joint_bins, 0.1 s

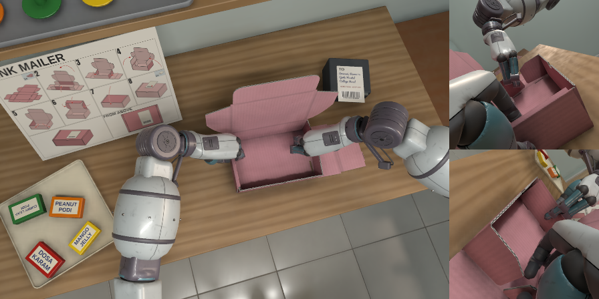R joints 95 41 -63 90 84 -61 -52, 838 -111 38, 34 -3 -94, 6 100 -1, 11, tips 24 36 133, 26 80 135, 9 55 93. L joints 97 31 -57 62 114 -80 -75, 858 115 47, -1 -29 -96, 11 95 -29, 0, tips 23 -44 153, 25 -71 154, 9 -56 77. Torso joints 383. Camera 619 224 1007, 26 -10 -96, -29 -96 2

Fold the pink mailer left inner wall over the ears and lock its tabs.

127 131 128 135 125 128 135 23 128 128 128 128 128 128 128 128 128 128 128 128 127 128 128 128 0 128 128 128 128 128 128 128 128 128 128
